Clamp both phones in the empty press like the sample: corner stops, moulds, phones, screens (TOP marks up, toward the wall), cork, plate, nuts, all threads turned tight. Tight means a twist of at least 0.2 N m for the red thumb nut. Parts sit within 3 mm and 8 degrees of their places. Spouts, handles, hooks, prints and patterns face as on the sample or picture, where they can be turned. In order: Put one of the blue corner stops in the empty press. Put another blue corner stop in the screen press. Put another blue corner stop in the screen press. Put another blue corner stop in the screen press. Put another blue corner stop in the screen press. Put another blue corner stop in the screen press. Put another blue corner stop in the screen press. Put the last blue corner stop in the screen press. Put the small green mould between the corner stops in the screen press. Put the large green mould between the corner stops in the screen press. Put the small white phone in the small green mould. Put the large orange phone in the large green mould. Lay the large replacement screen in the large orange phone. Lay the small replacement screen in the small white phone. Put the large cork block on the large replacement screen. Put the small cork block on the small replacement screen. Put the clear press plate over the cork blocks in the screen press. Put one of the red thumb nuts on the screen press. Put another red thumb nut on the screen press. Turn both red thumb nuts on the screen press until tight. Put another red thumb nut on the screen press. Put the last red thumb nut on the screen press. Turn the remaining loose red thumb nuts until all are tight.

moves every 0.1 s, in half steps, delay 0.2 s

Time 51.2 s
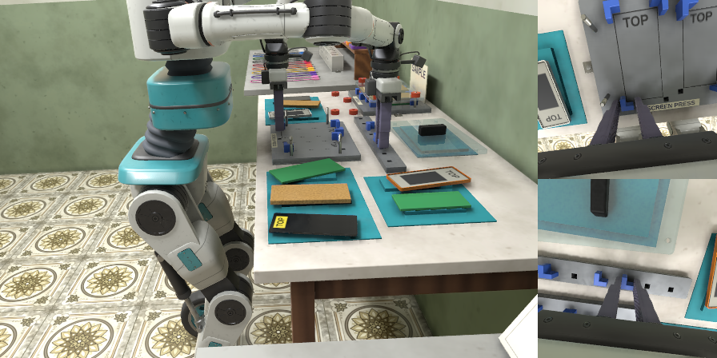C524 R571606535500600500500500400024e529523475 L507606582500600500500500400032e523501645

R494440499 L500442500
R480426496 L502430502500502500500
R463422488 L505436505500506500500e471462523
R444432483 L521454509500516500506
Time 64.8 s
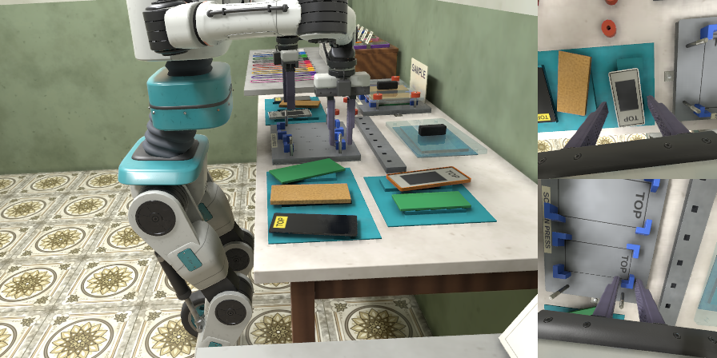C524 R545602536500600500600500500032e525519465 L517601623500600500508500400080e482516688

R517434460500524500540
R526456437500536500540
R534480421500544500540
R537494414500550500531
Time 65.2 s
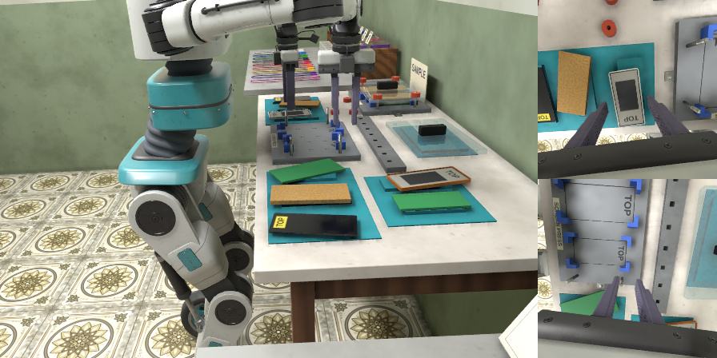C524 R548588528500600500599500484050e521513458 L517601623500600500507500400080e482516688

R537500410500552500500
R537500408498552500500e467496456
R537500408498552500500
R539500412500552500500 L500502500
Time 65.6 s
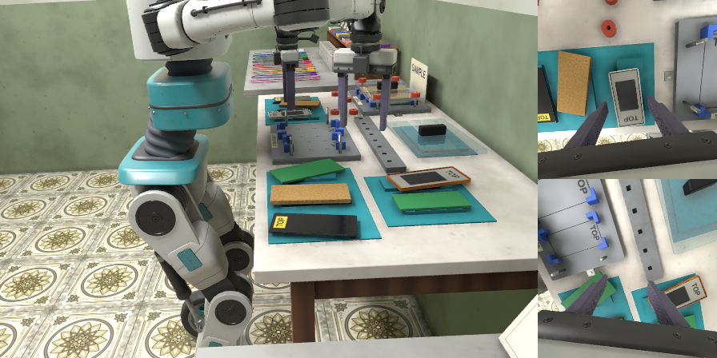C524 R557588506500600500583500444081e513513447 L517601623500600500507500400080e482516688

R537502410500552500500
R537502410498550500500
R537500410498550500500
R537508410498552500500
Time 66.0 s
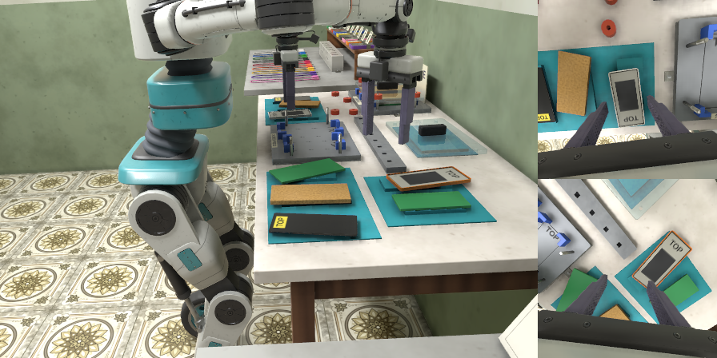C524 R564588488500600501559500419081e507514440 L517601623500600500508500400080e482516688

R537522410498552500500
R537538414500550500500
R536554418500548498500e502518498
R530554431498538498500
